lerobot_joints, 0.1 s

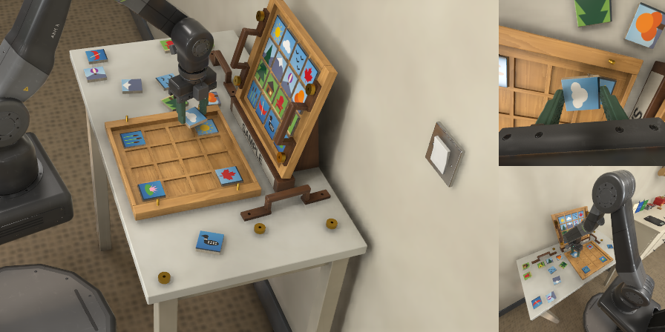R joints -5 40 95 3 43 -94, 528 -19 884, 4 3 -100, 99 11 4, 53. Torso joints 455. Base. Camera -175 -1270 2019, 43 60 -67, 85 -52 8
{"j1.pos": -4.8, "j2.pos": 39.9, "j3.pos": 95.1, "j4.pos": 2.7, "j5.pos": 42.6, "j6.pos": -93.5, "grip.pos": 48, "t1.pos": 455.0, "forward.pos": 0.0, "left.pos": 0.0, "turn_left.pos": 0.0}

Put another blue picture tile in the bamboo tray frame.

{"j1.pos": 0.6, "j2.pos": 41.7, "j3.pos": 92.1, "j4.pos": 2.4, "j5.pos": 43.7, "j6.pos": -88.9, "grip.pos": 39, "t1.pos": 455.0, "forward.pos": 0.0, "left.pos": -0.1, "turn_left.pos": 0.0}
